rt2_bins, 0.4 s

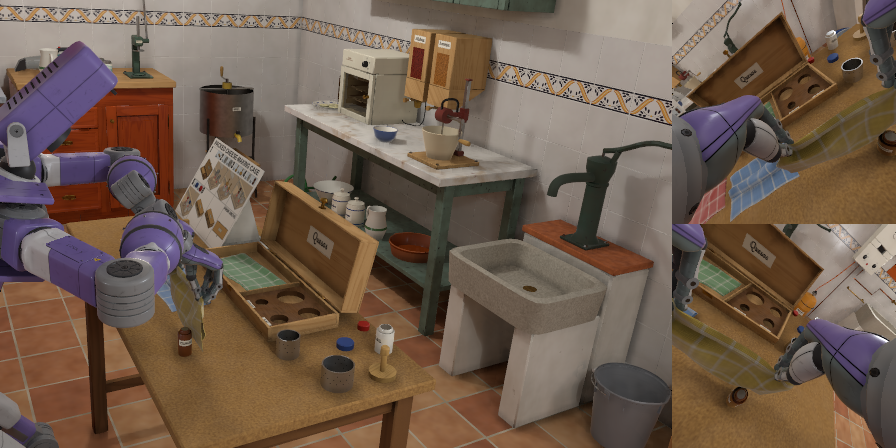R 430 -202 162, 0 0 -100, 100 0 0, 0, tips 16 39 125, 22 50 126, 8 50 126, -13 47 121. L 429 -26 162, 0 0 -100, -100 0 0, 0, tips 15 -41 124, 22 -51 126, 4 -50 125, -13 -47 122. Base. Camera -39 -1528 877, 48 80 -35, 87 -49 8

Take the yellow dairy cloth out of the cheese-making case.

0 129 127 117 128 128 128 255 128 128 128 128 128 128 128 128 128 128 128 128 129 128 117 128 128 128 255 128 128 128 128 128 128 128 128 128 128 128 128 128 128 128
